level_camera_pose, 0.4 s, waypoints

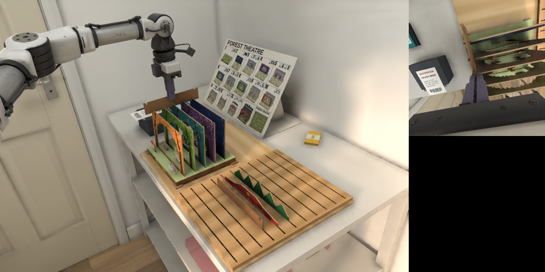R -145 391 956, 1 100 1, 50 0 -87, 2. Base. Camera 591, -5 50 86, 100 9 0
R464598489501600501550500413002 B500500500

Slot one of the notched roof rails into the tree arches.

R463600488501600501550500413000
